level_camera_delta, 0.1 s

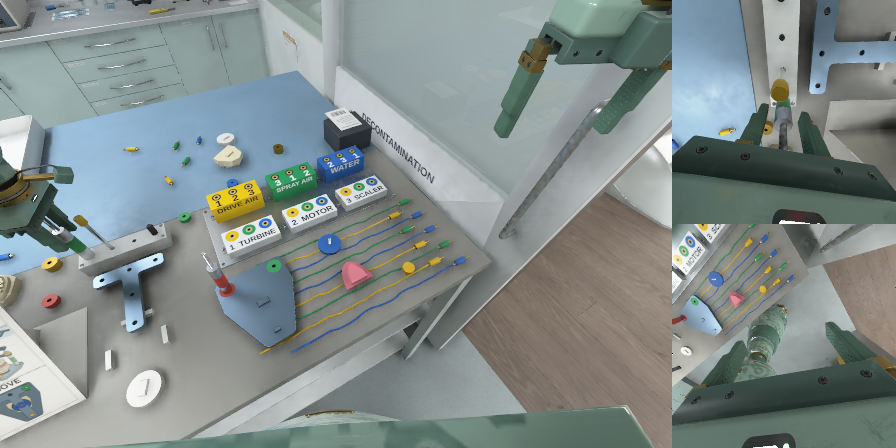R 253 185 297, 0 100 0, 100 0 6, 110. L -558 476 347, 0 100 0, 25 0 -97, 42. Base. Head -4 51. Camera 592, 0 78 62, 100 0 0

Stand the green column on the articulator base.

R500500500 L501500500 B500500500
